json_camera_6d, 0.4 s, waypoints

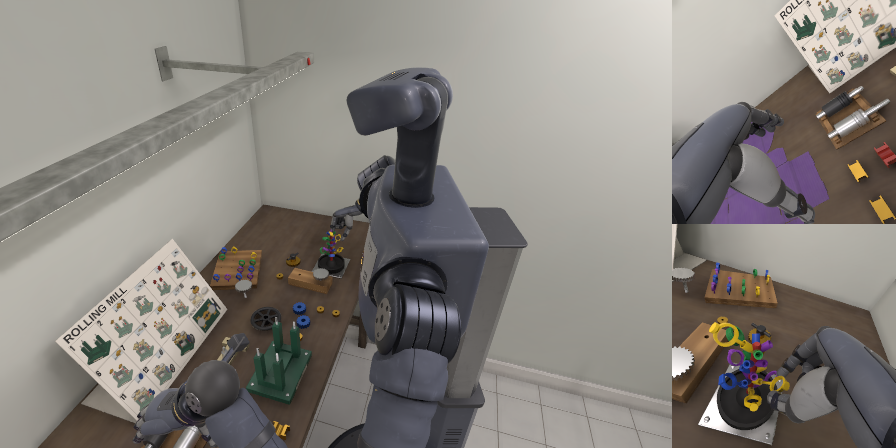R 8 46 1497, -23 95 23, -91 -29 28, 8, tips 15 29 125, 16 61 126, 6 44 66, -10 41 59, -22 41 53. L -270 367 699, -1 84 55, 96 17 -24, 96, tips 15 12 123, 21 -106 124, 4 -106 125, -13 -107 122, -28 -104 102. Base. Camera 981, 1 -84 -55
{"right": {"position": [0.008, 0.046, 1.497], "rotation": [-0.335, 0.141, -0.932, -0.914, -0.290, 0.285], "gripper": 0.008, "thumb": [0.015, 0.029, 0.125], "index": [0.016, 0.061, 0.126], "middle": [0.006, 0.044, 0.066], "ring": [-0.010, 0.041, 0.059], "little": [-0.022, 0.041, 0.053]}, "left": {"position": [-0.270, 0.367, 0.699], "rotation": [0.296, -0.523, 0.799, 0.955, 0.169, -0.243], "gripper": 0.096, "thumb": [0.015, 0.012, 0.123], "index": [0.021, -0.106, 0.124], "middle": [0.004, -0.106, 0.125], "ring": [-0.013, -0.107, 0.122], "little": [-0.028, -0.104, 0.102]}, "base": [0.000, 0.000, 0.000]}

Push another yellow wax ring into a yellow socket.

{"right": {"position": [0.002, 0.057, 1.496], "rotation": [-0.337, 0.142, -0.931, -0.913, -0.291, 0.286], "gripper": 0.000, "thumb": [0.016, 0.037, 0.123], "index": [0.017, 0.054, 0.124], "middle": [0.006, 0.044, 0.066], "ring": [-0.010, 0.041, 0.060], "little": [-0.022, 0.041, 0.053]}, "left": {"position": [-0.270, 0.367, 0.699], "rotation": [0.292, -0.529, 0.797, 0.956, 0.169, -0.238], "gripper": 0.096, "thumb": [0.015, 0.012, 0.123], "index": [0.021, -0.106, 0.124], "middle": [0.004, -0.106, 0.125], "ring": [-0.013, -0.107, 0.122], "little": [-0.028, -0.104, 0.102]}, "base": [0.000, 0.000, 0.000]}
